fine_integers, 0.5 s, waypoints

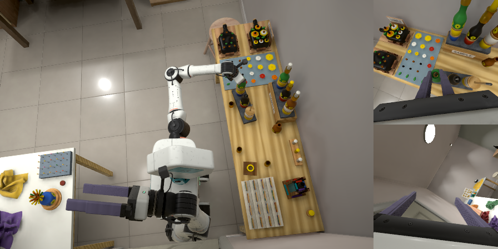R -106 -147 1023, -97 8 24, -20 36 -91, 128. L 401 590 222, 38 24 -89, 54 -84 0, 24. Base. Camera 224 -209 1694, -10 33 -94, 99 0 -10
-10570,-14687,102280,-8470,-11062,9575,12800,40134,58988,22193,-28177,-8201,-6720,2388,0,0,0

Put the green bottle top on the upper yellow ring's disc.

-10534,-14724,102292,-8460,-11057,9574,12800,40171,58995,19355,-28193,-8201,-6736,0,-5,0,-2
